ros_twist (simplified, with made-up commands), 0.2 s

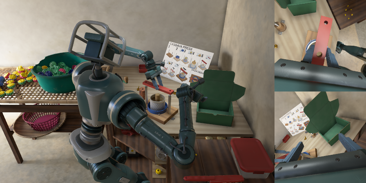R 465 -261 292, 82 33 -48, 21 -94 -28, 110. L 439 19 210, 11 -44 -89, -97 -24 0, 36. Base. Camera -399 -959 986, 48 70 -53, 81 -58 -4

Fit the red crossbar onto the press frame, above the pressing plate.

right_twist: {linear: {x: 0.000, y: 0.000, z: 0.000}, angular: {x: 0.00, y: 0.00, z: 0.00}}
right_gripper: {position: 0.110}
left_twist: {linear: {x: 0.003, y: 0.000, z: -0.046}, angular: {x: 0.00, y: 0.00, z: 0.00}}
left_gripper: {position: 0.000}
cmd_vel: {linear: {x: 0.000, y: 0.000}, angular: {z: 0.00}}
